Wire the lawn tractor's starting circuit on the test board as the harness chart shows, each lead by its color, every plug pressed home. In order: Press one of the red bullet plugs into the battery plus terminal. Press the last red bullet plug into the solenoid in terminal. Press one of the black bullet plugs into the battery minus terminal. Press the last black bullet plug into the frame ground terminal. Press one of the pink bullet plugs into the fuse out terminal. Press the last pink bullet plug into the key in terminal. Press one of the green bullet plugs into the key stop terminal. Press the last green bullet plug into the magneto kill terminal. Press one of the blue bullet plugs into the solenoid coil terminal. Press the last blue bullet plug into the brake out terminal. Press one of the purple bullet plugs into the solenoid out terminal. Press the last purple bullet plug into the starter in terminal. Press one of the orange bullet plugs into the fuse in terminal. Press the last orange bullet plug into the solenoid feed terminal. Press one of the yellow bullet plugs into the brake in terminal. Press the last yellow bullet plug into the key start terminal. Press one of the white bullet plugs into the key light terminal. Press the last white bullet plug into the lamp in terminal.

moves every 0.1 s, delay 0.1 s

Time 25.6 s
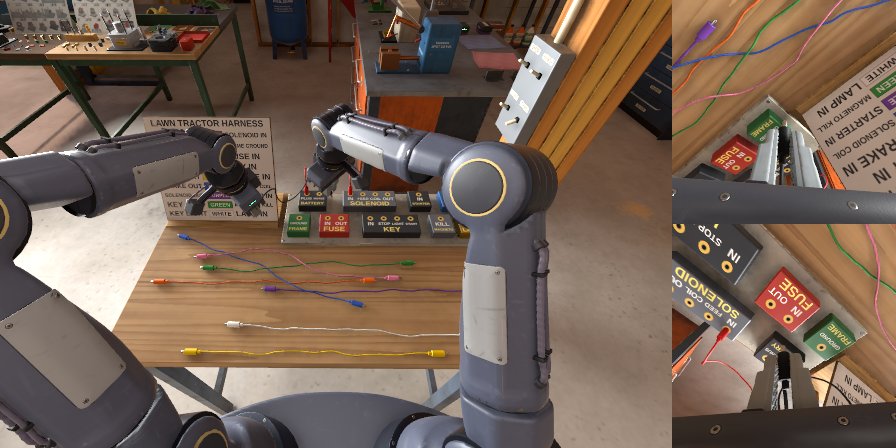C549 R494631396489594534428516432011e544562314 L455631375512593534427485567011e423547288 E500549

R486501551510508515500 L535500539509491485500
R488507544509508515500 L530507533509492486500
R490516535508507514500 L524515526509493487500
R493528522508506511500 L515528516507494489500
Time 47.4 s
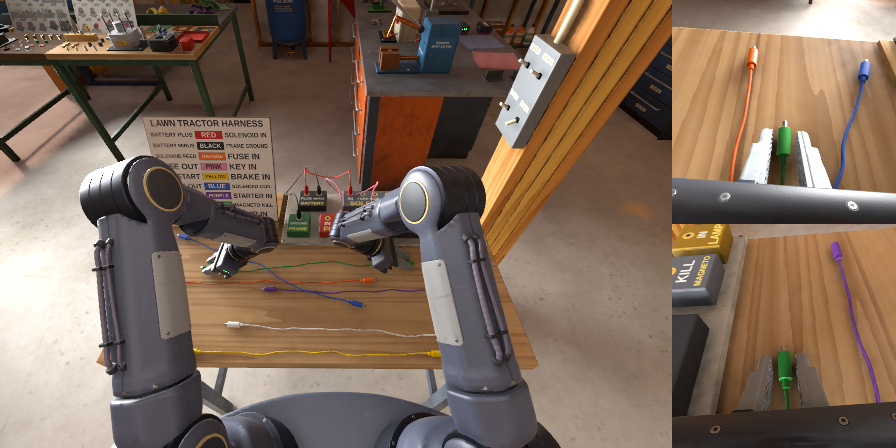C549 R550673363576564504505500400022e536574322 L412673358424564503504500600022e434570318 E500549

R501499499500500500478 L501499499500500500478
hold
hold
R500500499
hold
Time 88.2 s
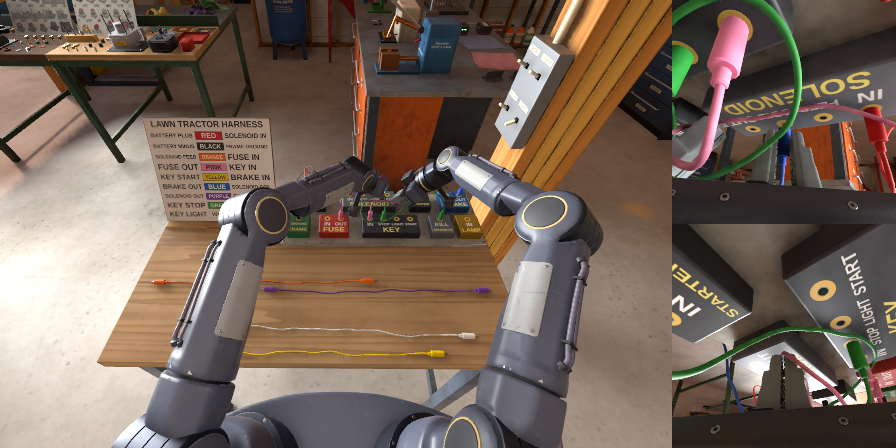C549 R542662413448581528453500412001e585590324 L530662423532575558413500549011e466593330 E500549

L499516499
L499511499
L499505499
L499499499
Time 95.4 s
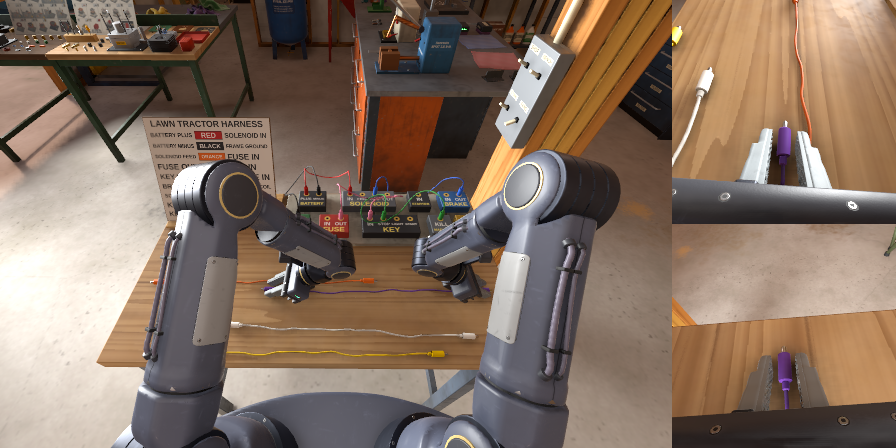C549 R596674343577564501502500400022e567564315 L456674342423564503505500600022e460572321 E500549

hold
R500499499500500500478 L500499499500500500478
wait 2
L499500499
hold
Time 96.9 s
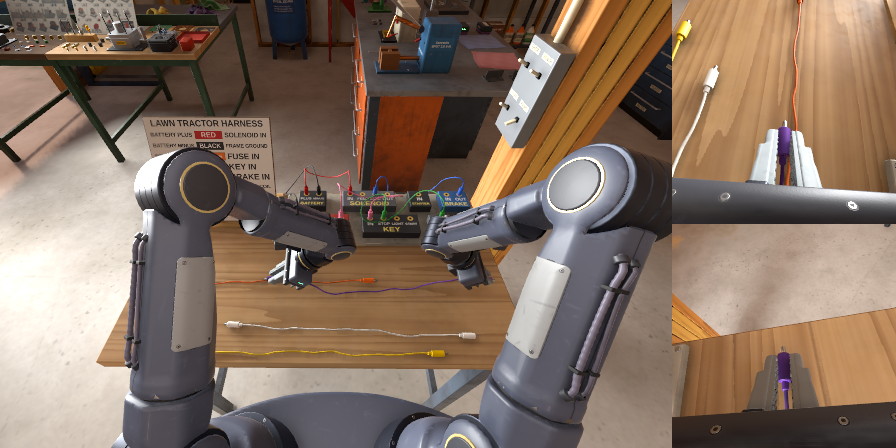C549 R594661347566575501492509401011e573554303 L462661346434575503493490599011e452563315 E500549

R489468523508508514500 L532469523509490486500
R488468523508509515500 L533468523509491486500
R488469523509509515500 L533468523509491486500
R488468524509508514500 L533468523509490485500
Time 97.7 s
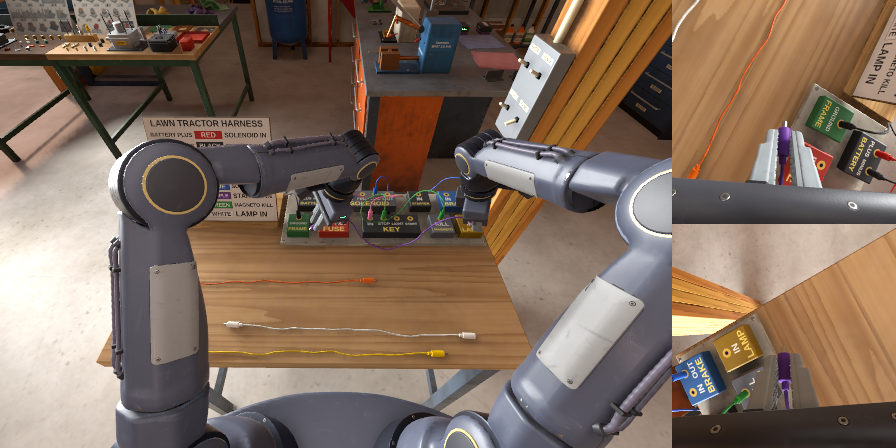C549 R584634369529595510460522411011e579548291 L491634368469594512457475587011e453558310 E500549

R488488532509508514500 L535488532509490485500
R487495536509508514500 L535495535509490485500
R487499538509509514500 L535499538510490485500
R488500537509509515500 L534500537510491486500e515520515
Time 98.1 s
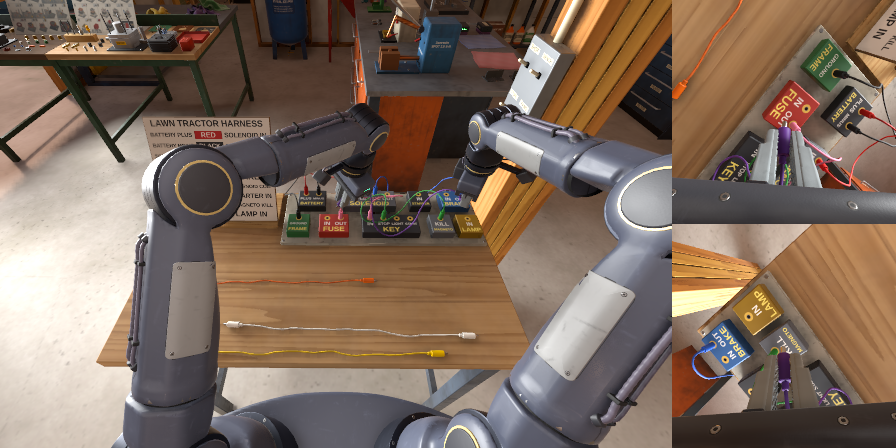C549 R578631384510598520444522420011e581553297 L506631383488597522439475576011e459563314 E500549

R487500537509508515500 L535500537510491486500
R488501537509508514500 L534500537509491485500
R487500538509509514500 L534500538510490485500
R487500538509509515500 L534500539510490485500
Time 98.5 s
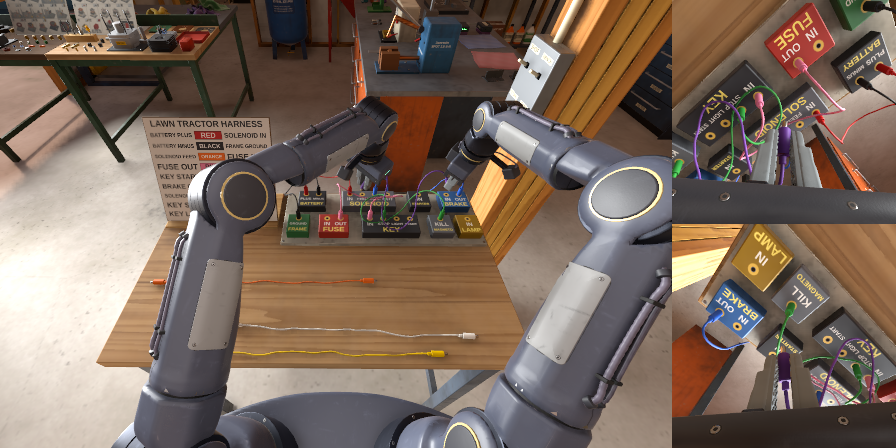C549 R573632400492594532430517431011e582560305 L521631400504594534424480563011e468573320 E500549

R487499538509508515500 L535500538510490485500
R488500537509508514500 L534501537510490485500
R489506533509508514500 L530506533510491486500
R491515527509508514500 L524515528510491486500
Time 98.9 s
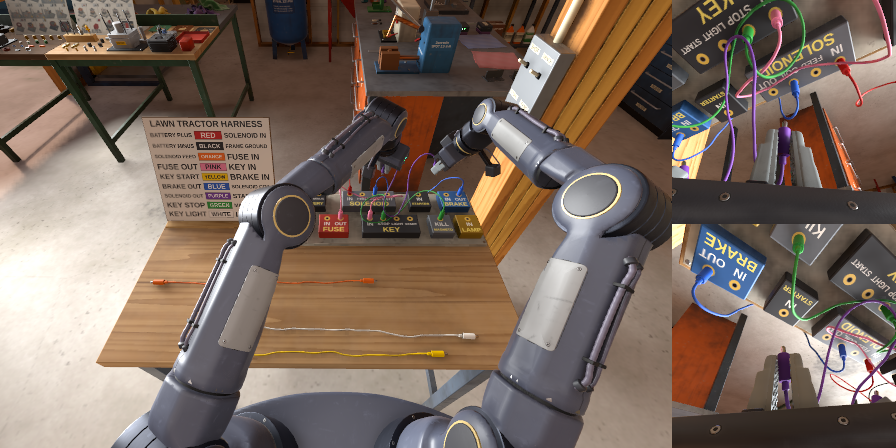C549 R568633417476586545419508441011e584570312 L535633416517586548413490548011e480588323 E500549

R493527517507507512500 L515527518509492488500
R495538508506506509500 L507538509507494490500
R497542503504504506500 L502543503504496493500
R498540500503502503500 L500542500502498496500
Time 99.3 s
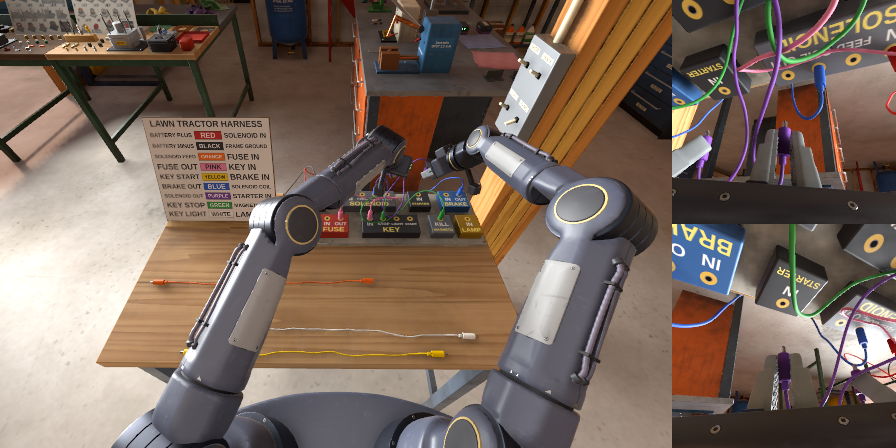C549 R566648422469578554414501449011e589578316 L540648422524578558408499539011e479593326 E500549

R498531499 L499532499
R499520499 L498520499
R499508499500500500500 L498509498
R499501498 L499502498
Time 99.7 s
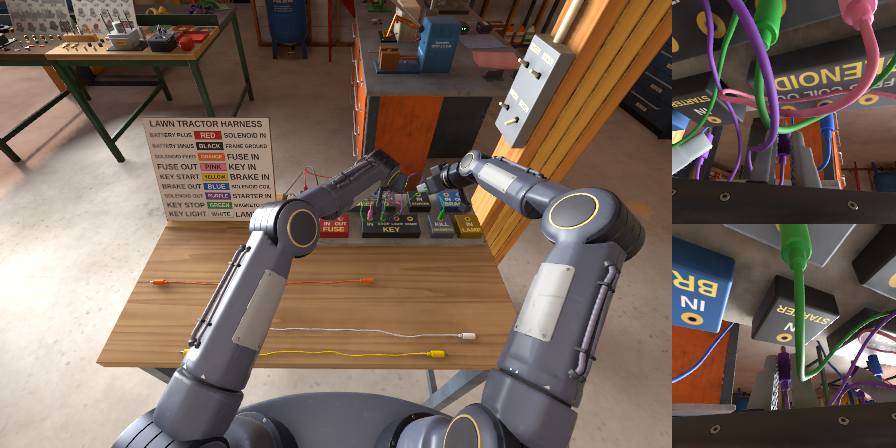C549 R566658423468577556413500450011e590583317 L540658422525577559408500538011e478596327 E500549

R499499498
L499499498
hold
R498501499 L497501498501500500500
R497503499499500501500 L496504498
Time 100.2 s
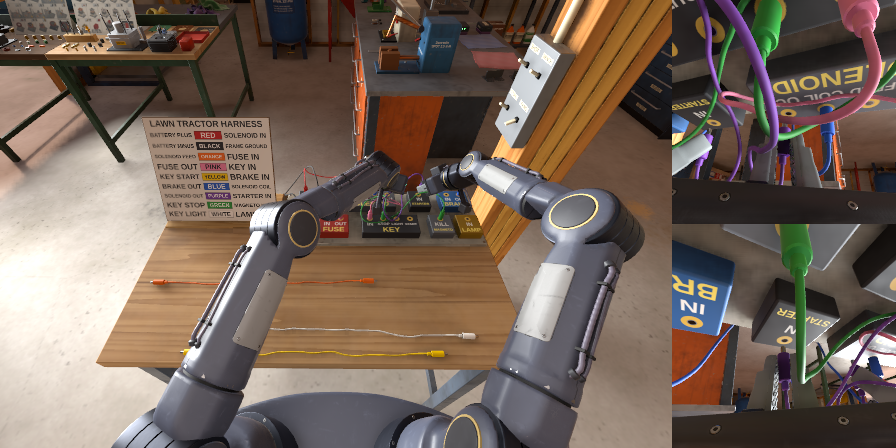C549 R566658422468577556413500450011e590583317 L540658422525577559408500539011e478596327 E500549

R497505499 L497506499
R499506499500500500500 L498507499
R499508499 L499508499
R499511499 L499511498
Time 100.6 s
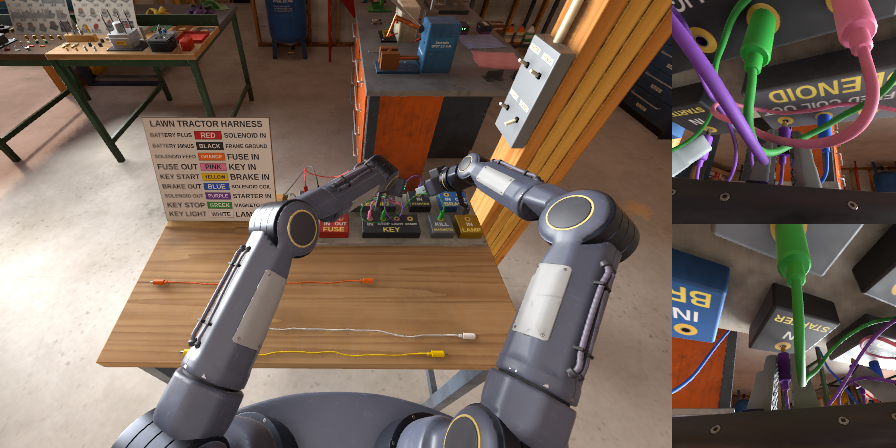C549 R566661423467577555413499450011e591585318 L540661422525576560408500538011e478596327 E500549

R499514499 L499514498
R499517499 L499517498
R499516499 L499517499
L499512498
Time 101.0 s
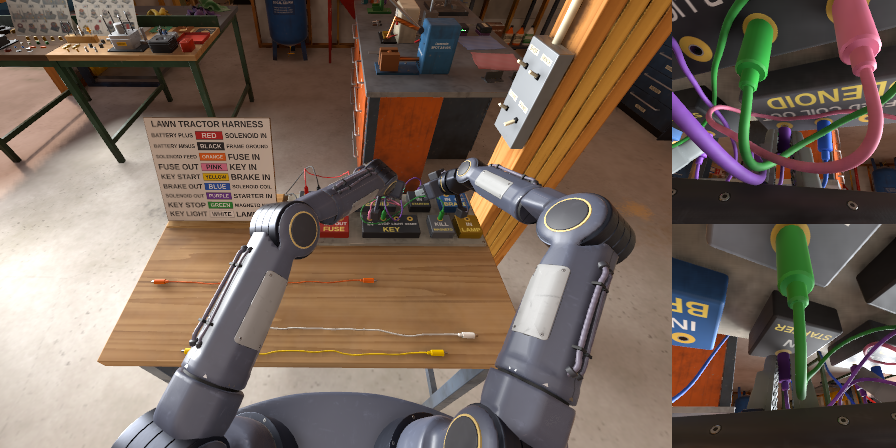C549 R566663424467575557413500450011e592587320 L540663424525575561408500538012e479598328 E500549

R500505499 L499505498
R500499498 L499499498
R500498498 L499498498
hold
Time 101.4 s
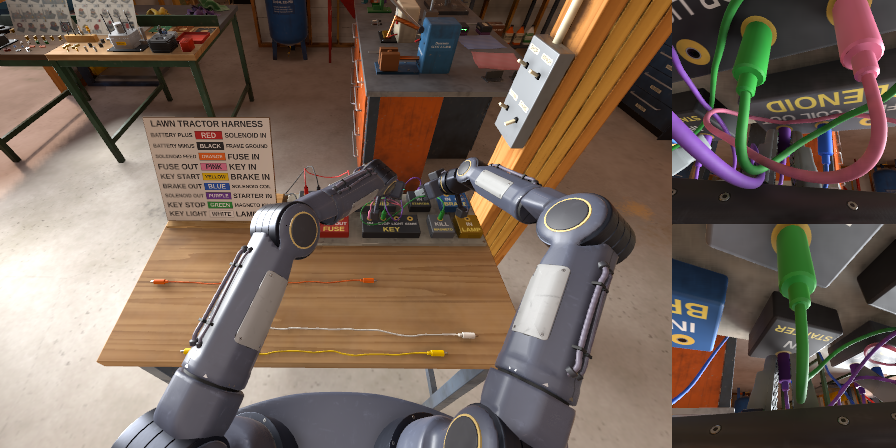C549 R565663423467577555414499450011e591586319 L540663422525576560408500539011e478597327 E500549

hold
hold
hold
L498497497e497502502
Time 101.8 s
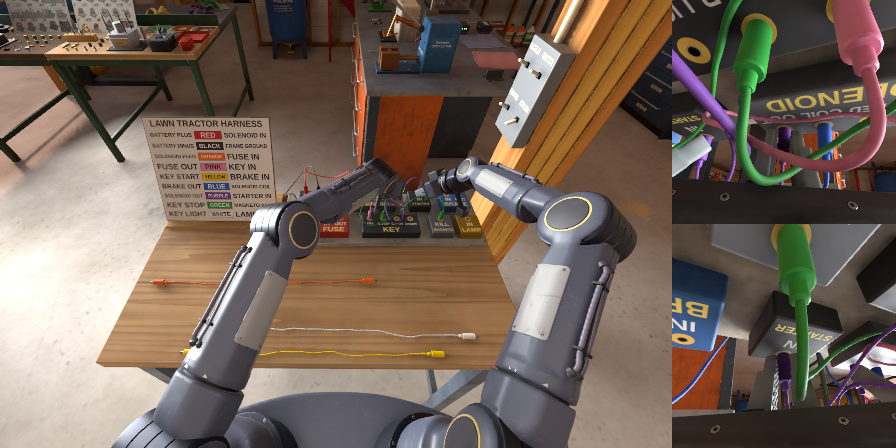C549 R565663423467577555414499450011e591586318 L540663422525577559408500539011e478597327 E500549

hold
hold
hold
L499498498
hold
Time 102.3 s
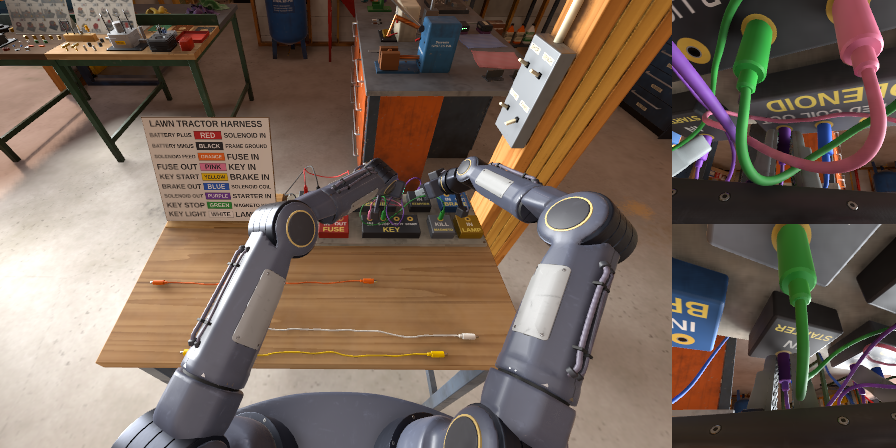C549 R565663422467577555414499450011e591586318 L539663422525577560408500539011e477597327 E500549

hold
hold
L499499498
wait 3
R499498498500500500511 L499499498500500500511
hold
hold
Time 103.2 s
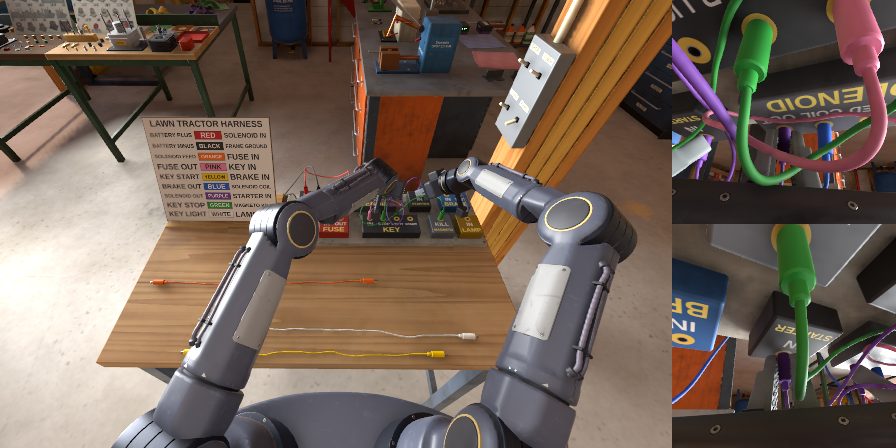C549 R565663423467577555413499450015e591586318 L540663422524577559408499538011e478598327 E500549

hold
R499499499
hold
hold
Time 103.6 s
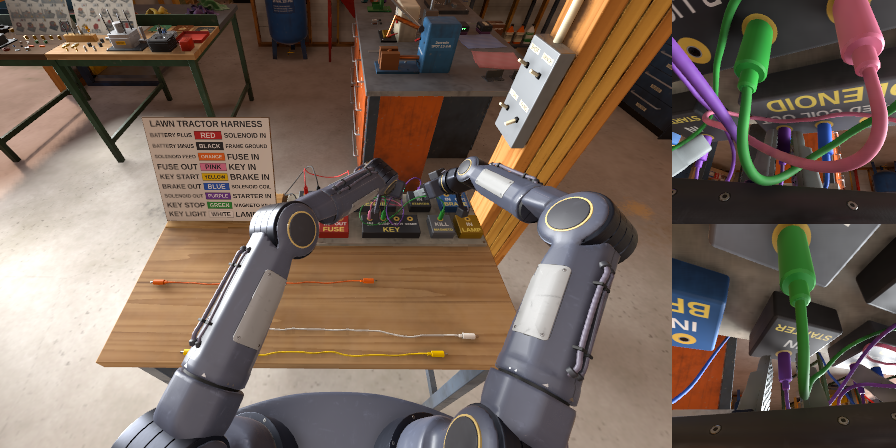C549 R566663423467577555413499450022e591586318 L540663422524577559408499538022e478598327 E500549

hold
R499498499 L498498498
R501495496 L497494495
R503490492 L495488491
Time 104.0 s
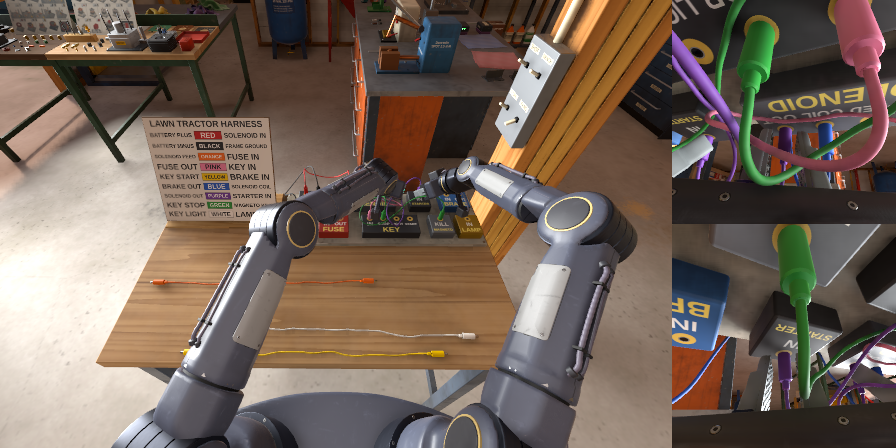C549 R566662422467577555414499450022e591585318 L539662421524577559408499539022e477596327 E500549

R506481487499499499500 L493480484500501501500
R509473482499498497500 L490473479499502502500
R510467477498497495500 L487467476497504504500
R507466475496495494500 L482466474496506506500
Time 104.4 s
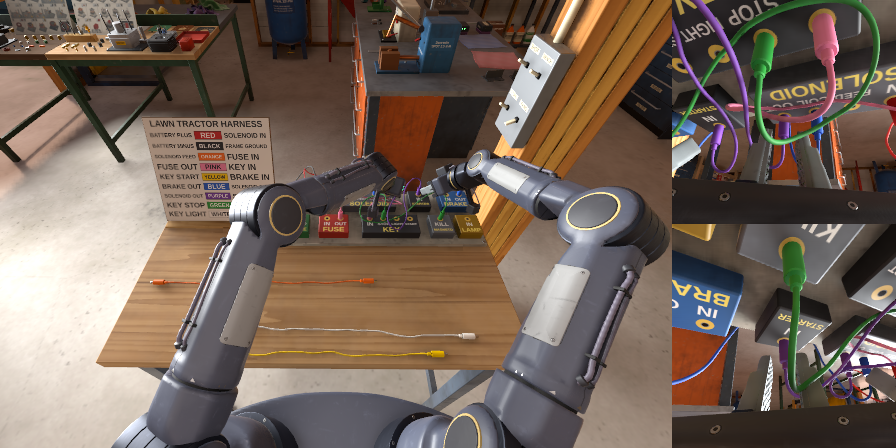C549 R570652415469579553415502448022e593576311 L536651414524578557409497541022e471582324 E500549

R499471474495493493500 L473472473495508508500
R492481473495492491500 L463481473494509509500
R485489474494492490500 L457490474493509509500
R480494474494492490500 L451494474493509510500
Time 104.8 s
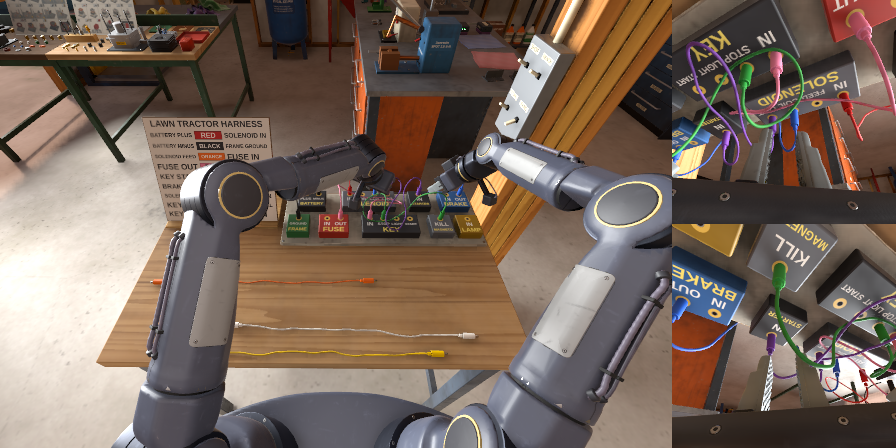C549 R567643404474586543422508438022e589565305 L522643403520585548416490553022e458570319 E500549

R478496474494491490500 L450496474493510510500
R478495473494491490500 L448496473493510510500e463487490
R478495473494491490500 L448496473493510510500e465489489
R479496473494492490500 L448497473493510511500e468489487
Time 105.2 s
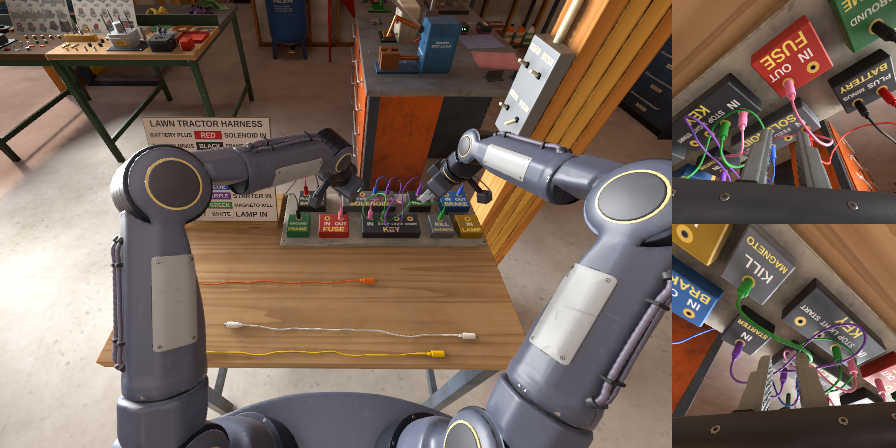C549 R559641393483593533432513428022e583558302 L501641391513592537426484566022e443562314 E500549

R479495474494492490500 L448496473493510511500
R479495473493491490500 L448496473493510510500
R479495473494491490500 L448496474492509510500
R479496474494492490500 L449497474492509510500
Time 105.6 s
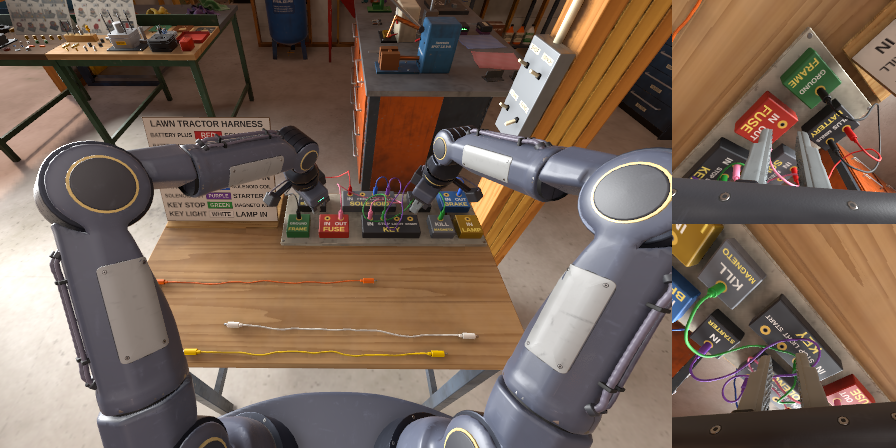C549 R550640382494597523445516418022e576553299 L478639380504596526439481577022e431557306 E500549

R480498475494492490500 L450498475493510510500
R479500476494491490500 L448501476493510511500
R479505478494491490500 L449505479493510510500
R479510479493491490500 L447509480493510510500
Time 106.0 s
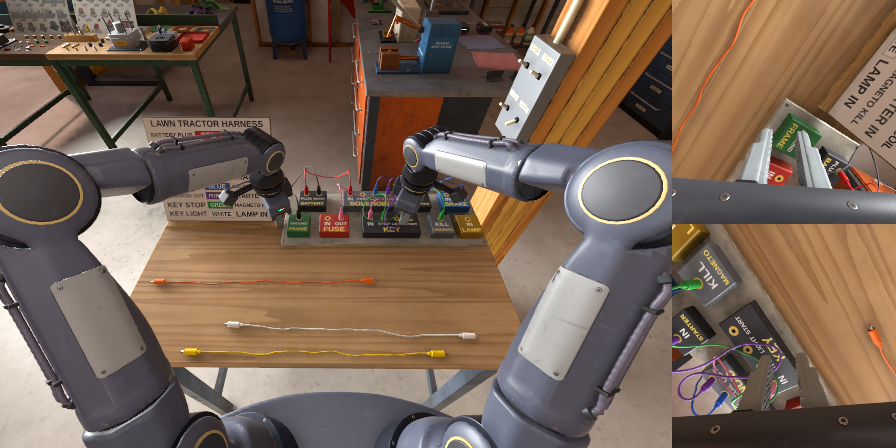C549 R541640372506599515458516411022e570550299 L457640370492598516455482587022e423554298 E500549

R479512481494492490500 L448512481494509510500
R479513481494492490500 L449513482494509511500
R479513481494491490500 L449513482493510511500e486502493
R479513482494491490500 L449513482493510510500
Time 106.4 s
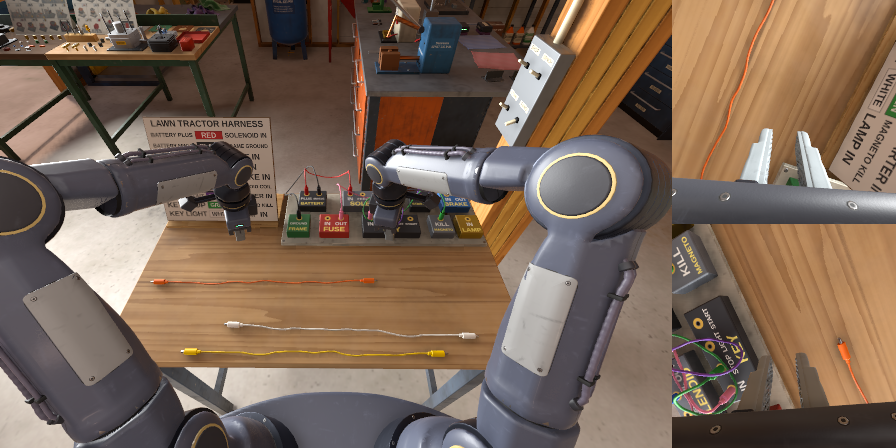C549 R532646364520598507472513405022e561552303 L434646362479597509471485594022e417553293 E500549

R478513482494491490500 L448513482494509510500
R479512482494492490500 L449512482494509510500
R479512481494492490500 L449511482494510510500
R479512482494491490500 L449512482494510510500
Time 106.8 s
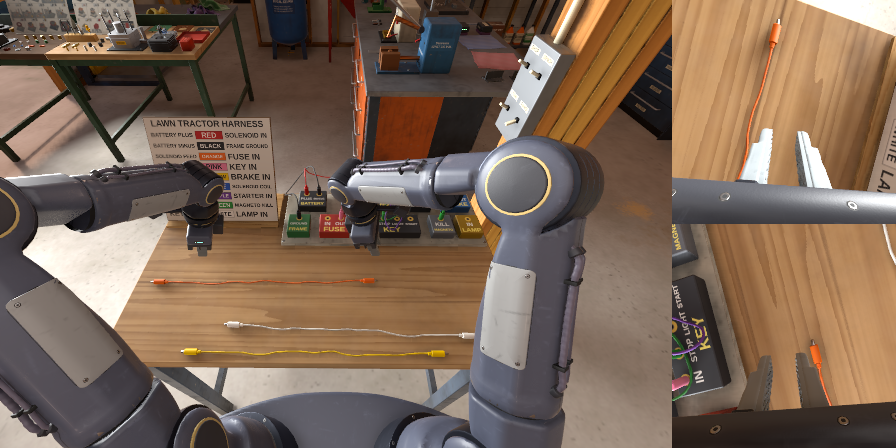C549 R523652356534594502486507401022e550555308 L412652354466594504486491599022e413553289 E500549

R480512483494491491500 L451512483494509510500
R482511484495493492500 L456510485494508509500
R487508488497495494500 L468507488496506507500
R493505492498496496500 L480504492498504505500
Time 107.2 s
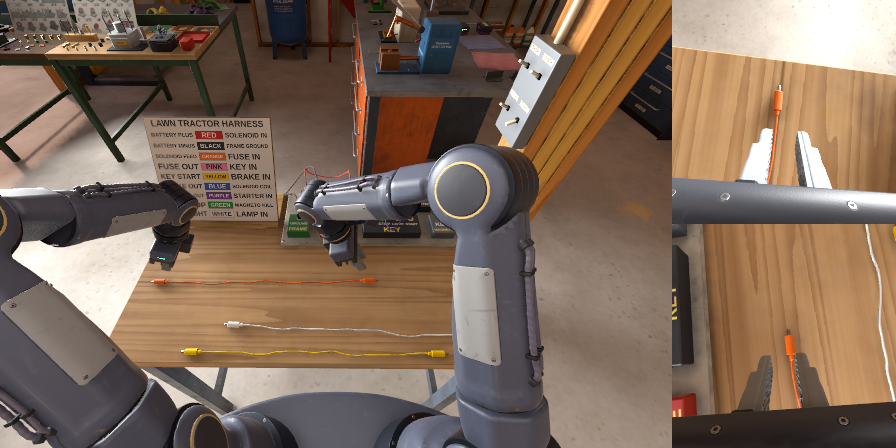C549 R515657350546589500498501400022e539559311 L394657348455589501499499600022e410554288 E500549

R498502495 L491501496499502503500
L499499498
L501498499
hold
hold
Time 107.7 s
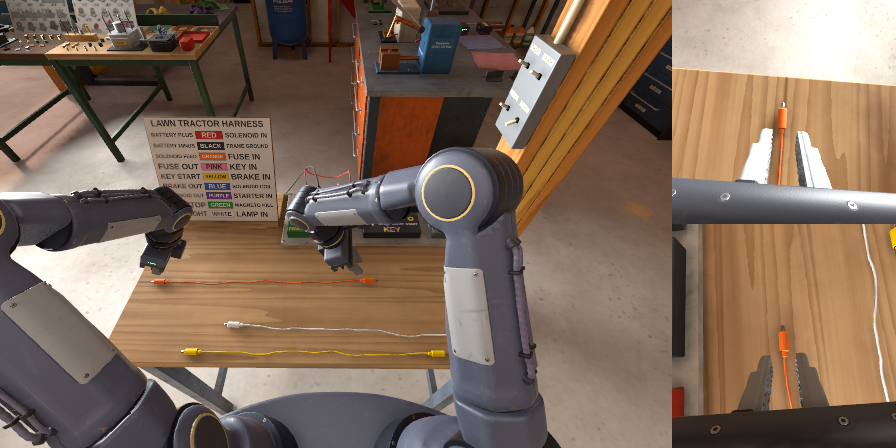C549 R514657349547588500500500400022e538559311 L391657347453588500501500600022e410554288 E500549

hold
L502499500
L503500501
hold
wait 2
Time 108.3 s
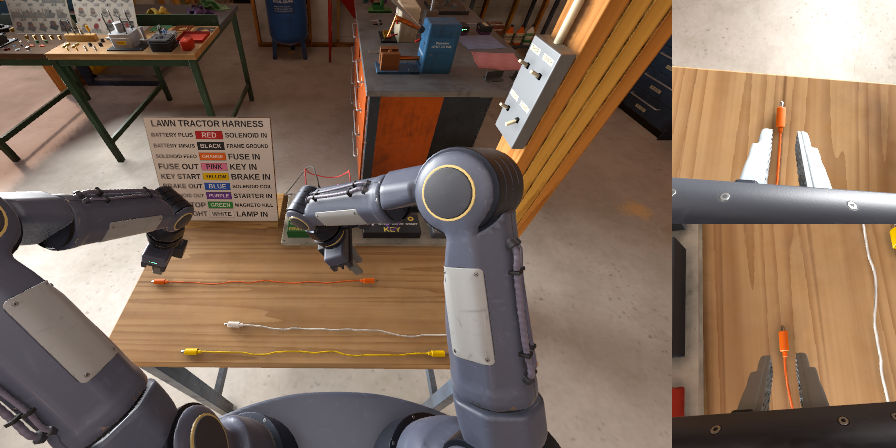C549 R514657349547588500500500400022e538559311 L391657348453588500501500600022e410554288 E500549

R504504500500500496500 L498503498500500503500
R508509500500500493500 L495508498500500507500
R511514499500500489500 L491514498500499511500
R514517499500500485500 L488518498500499515500e502516524
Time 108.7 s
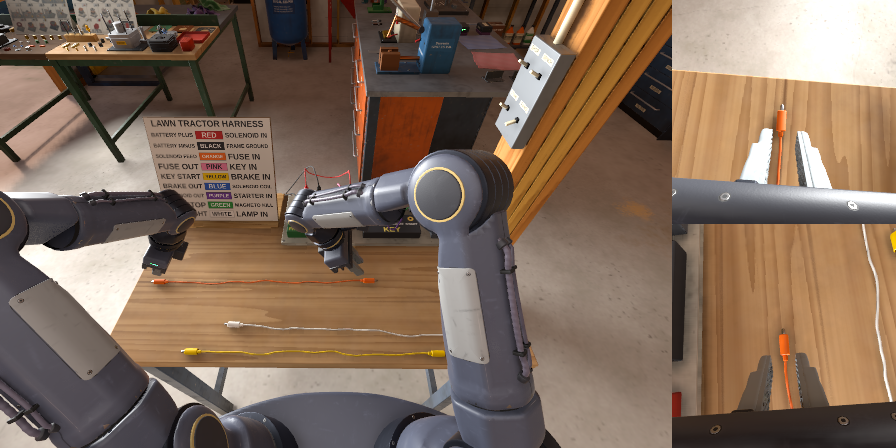C549 R516660349553585500500500400022e533563313 L389660347447585500500500600022e411556293 E500549

R514519499500500485500 L488519498500499516500
R514519499500500485500 L488519498500499515500
R511517499500500487500 L492516498501500513500
R506516499500499490500 L496515498501500510500
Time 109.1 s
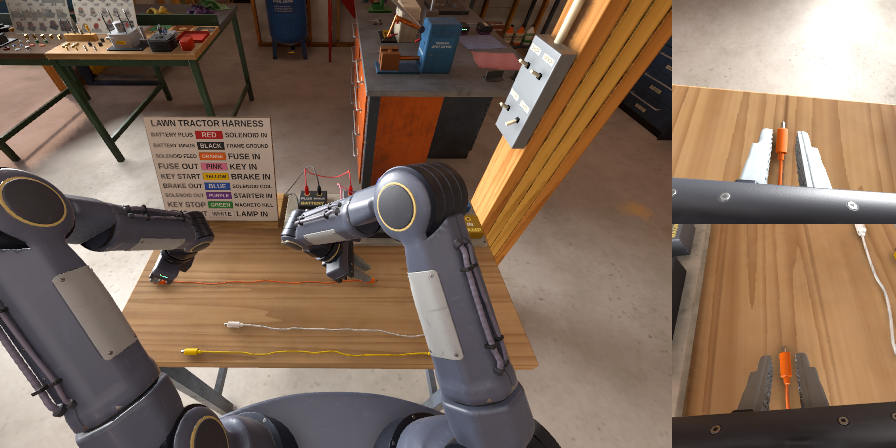C549 R522668349571571500500500400022e523572317 L384668347430571499499500600022e412564303 E500549

R502512499500499494500 L500512499500500507500
R501509499500500497500 L501508499500500504500
L501503499500500502500
R501501499500500499500
